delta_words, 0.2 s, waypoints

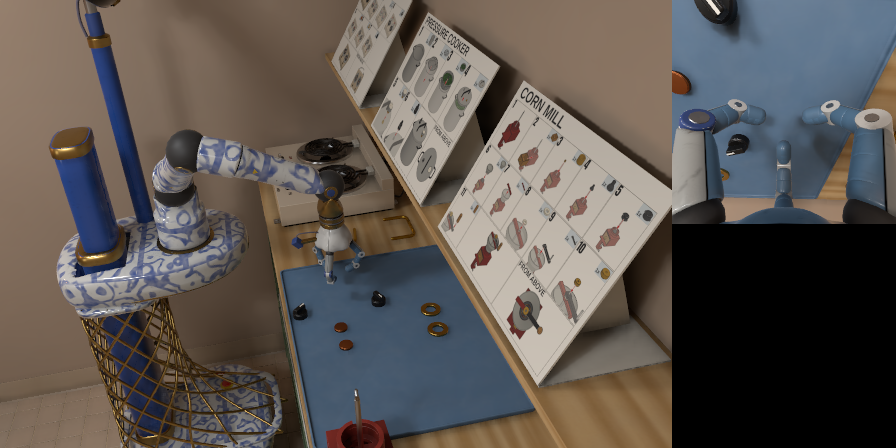R -73 974 1378, 0 100 1, 26 -1 97, 44, tips 0 -30 133, 26 15 133, -26 15 132. Base. Camera 1034, -4 52 86, 100 8 0

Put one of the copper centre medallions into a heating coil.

R right 4 down 11 near 56 tipnear 1 cw 2 open 1t500500500i500500500m499500500 B500500500
